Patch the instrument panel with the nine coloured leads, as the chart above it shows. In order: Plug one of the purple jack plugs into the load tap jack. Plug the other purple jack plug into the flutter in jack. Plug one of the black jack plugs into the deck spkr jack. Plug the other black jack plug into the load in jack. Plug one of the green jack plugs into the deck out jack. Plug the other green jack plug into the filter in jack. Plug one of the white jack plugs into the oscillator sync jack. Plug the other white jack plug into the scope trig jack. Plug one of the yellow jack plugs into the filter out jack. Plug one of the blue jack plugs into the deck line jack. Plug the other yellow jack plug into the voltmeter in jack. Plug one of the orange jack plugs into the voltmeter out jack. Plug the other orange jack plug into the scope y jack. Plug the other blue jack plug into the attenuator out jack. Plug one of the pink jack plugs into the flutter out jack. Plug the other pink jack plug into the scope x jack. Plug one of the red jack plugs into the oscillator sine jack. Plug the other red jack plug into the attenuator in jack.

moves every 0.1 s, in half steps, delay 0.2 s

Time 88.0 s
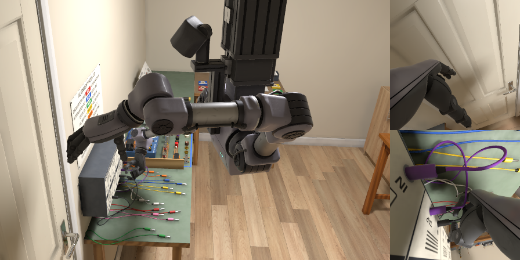C528 R422793673443516420543589487007t516531608i522562610m505543574r489540565l473537559e501715680 L447623449483598514598516508096t515512623i526395624m505394625r484394622l460398603e557595453

R583482478514458542500t500501500
R573488467518446553500
R567492461520440559500
R561498454520436561500
R551500451520434561500
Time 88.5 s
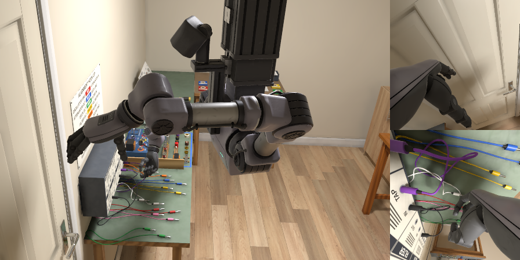C528 R444789668467511406513599507007t515531608i522562609m505543574r489540566l473538560e519704693 L447623449483597515598516508096t515512623i526395624m505394625r484394622l460398603e557595453

R544504449520434561500
R540506449518434559500
R535508446517436558500
R530508446518434559500
R528510444517434558500
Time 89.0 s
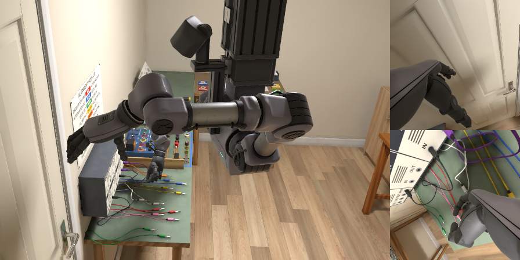C528 R459790655517524404452587513006t515531608i522562609m505543574r489540566l473538560e525702694 L447623449483598514598516508096t515512623i526395624m505394625r484394622l460398603e557595453

R526512445517434558500
R524514441517432558500
R524516439517432556500
R521518436515432556500
R521520436515430556500
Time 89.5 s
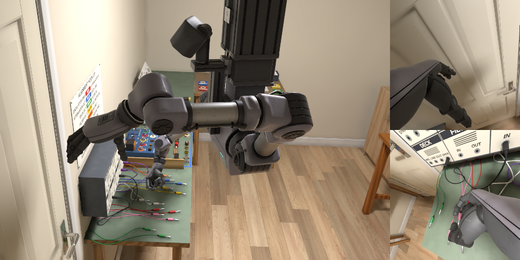C528 R467794641548556432415549481006t515531608i522562609m505543574r489540566l473538560e531709689 L447623449483598514598516508096t515512623i526395624m505394625r484394622l460398603e557595453

R518524435514432554500
R516528429515430556500
R513536426514428554500
R507546428513430552500
R495564428512438547500
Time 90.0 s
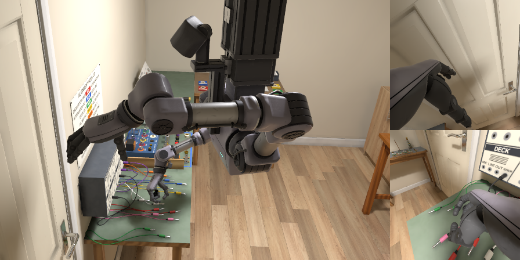C528 R472802625541587472428512432006t515531608i522562609m505543574r489540566l473538560e541727670 L447623449483598514598516508096t515512623i526395624m505394625r484394622l460398603e557595453

R478578434510450537500
R434570461505470521500
R399548496503488508500
R396524516
R422508512
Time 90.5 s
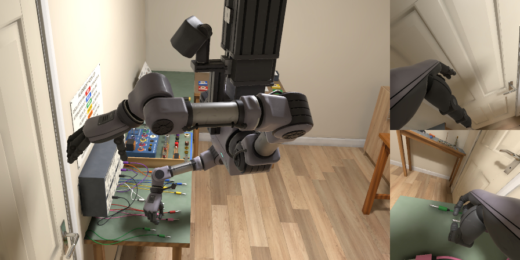C528 R463820611519598492461500408006t515531608i522562609m505543574r489540566l473538560e530741644 L447623449483598514598516508096t515512623i526395624m505394625r484394622l460398603e557595453

R458502508
R484500503
hold
hold
hold
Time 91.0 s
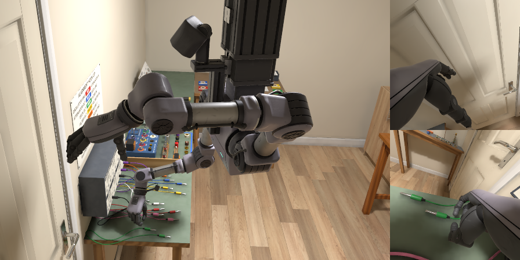C528 R448822613519598493462501408006t515531608i522562609m505543574r489540566l473538560e519742642 L447623449483598514598516508096t515512623i526395624m505394625r484394622l460398603e557595453

hold
hold
R503508491500504500500
R504518482500506500500
R505526477501506502500
R502528482501504502500
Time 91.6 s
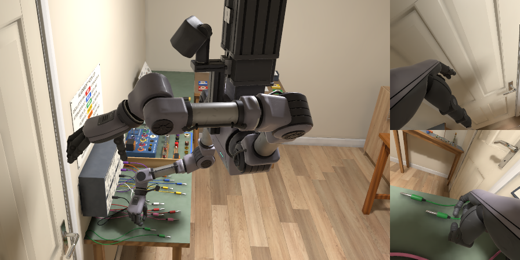C528 R449823612519598493460501408006t515531608i522562609m505543574r489540566l473538560e520743641 L447623449483598514598516508096t515512623i526395624m505394625r484394622l460398603e557595453

R502526489
R501522497
R500512500
hold
Ri500499500
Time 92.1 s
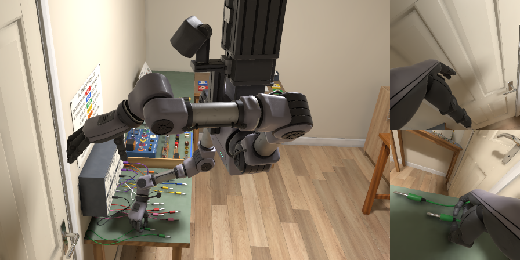C528 R449829609518598492458501409006t516531608i522562609m505543574r489540566l473538560e519743637 L447623449483598514598516508096t515512623i526395624m505394625r484394622l460398603e557595453

Rt500504499i499496498m500500498r500500499l500500499
Rt501508497i500492496m500500497r500500497l500500497
R499502498500502500500t501511496i499490495m500500497
R500500500500504500500t501509497m500500497r500500497l500500497
R500500500t501504499i500496499m500500497r500500497l500500498
Rt500501500i500499501m500500497l500500498
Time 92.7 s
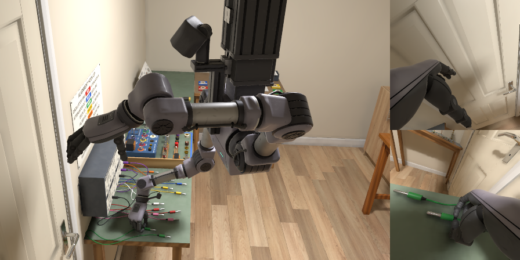C528 R449829609518598493457501410000t516538605i522555606m505543571r489540563l473538557e519743637 L447623449483598514598516508096t515512623i526395624m505394625r484394622l460398603e557595453

Rt500501501i500499501m500500497r500500497l500500498
Ri500498500m500500497l500500498
Rt500502500m500500497r500501497l500501498
R500502500500504500500t501504499i500496499m500500497l500501498
R500502500499506498500t501505498i500495498r500501498
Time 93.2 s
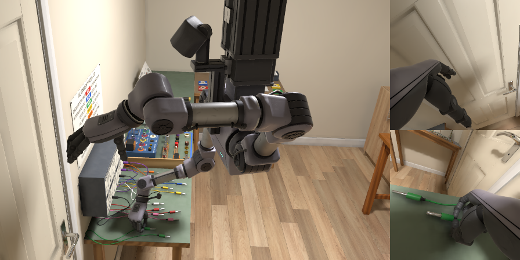C528 R449829609518598492456501410000t516538607i522555608m505543566r489540559l473538554e519743637 L447623449483598514598516508096t515512623i526395624m505394625r484394622l460398603e557595453

Rt501506498i500494498m500501498r500501498l500501499
R502502499500502500500t501508497i500493497l500501499
Rt501509496i499492496m500501499r500501499
R506496498t501510496i499491495l500501499
R518478496r500501500
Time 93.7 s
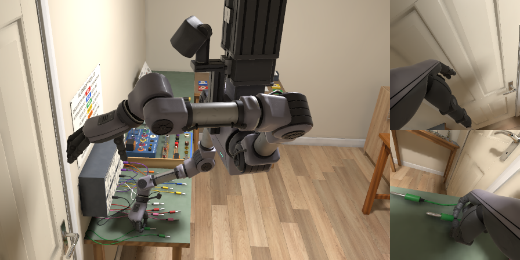C528 R449829609518598492453501412000t516539607i522554608m505544563r488542556l472539552e520743637 L447623449483598514598516508096t515512623i526395624m505394625r484394622l460398603e557595453

R540462493t502507497i500493497
R570454489t502504499i500496499
R586446486499504496500t502502499i500497499m500500501r500499501l500500501
R573430490494514489500m500499503r500499502l500499502
R544422498490528478500t502503499m500499504r500499503l500499503
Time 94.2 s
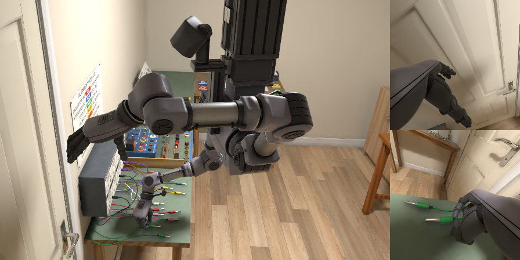C528 R460821607518598492453501412000t514539608i521554609m505545563r488543556l472540551e537742640 L447623449483598514598516508096t515512623i526395624m505394625r484394622l460398603e557595453

R516434503487544467500t501504499m500499504r500499503l500499503
R501456504483554457500r500499503
R496466506480560454500m500500502
R492470507482560451500
R490474508481558449500
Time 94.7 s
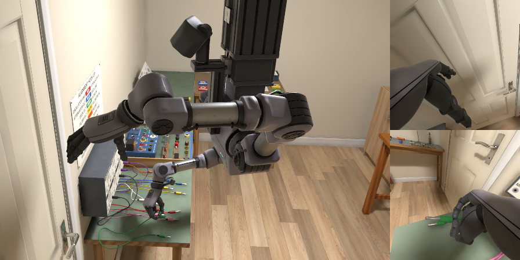C528 R468805606537589472426509433000t515539608i521554609m505543568r488541560l473539555e544737652 L447623449483598514598516508096t515512623i526395624m505394625r484394622l460398603e557595453

R485476505479560450500
R484478508481558449500
R483482506481556449500
R479486505481556449500l500499501
R480488504481556449500
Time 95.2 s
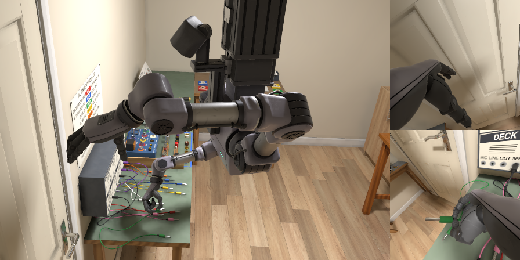C528 R466797606547560436412540474000t515539608i521554609m505544569r489541561l473539555e541733661 L447623449483598514598516508096t515512623i526395624m505394625r484394622l460398603e557595453

R479490505480556448500
R479492505480554448500
R477494506480554448500
R476496504482554445500
R476498504479552444500r500500501
